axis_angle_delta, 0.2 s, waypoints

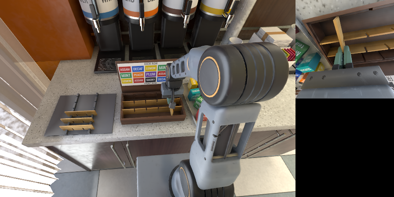R 427 19 74, -1 0 -100, 0 100 0, 3. Base. Head -4 53. Camera 14 161 646, 60 -4 -80, -7 -100 0

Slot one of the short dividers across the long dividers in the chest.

position: 0.1 0.0 -0.8; rotation: -0.12 -0.99 0.00 1.0; gripper: 0.0
base: 0.0 0.0 0.0
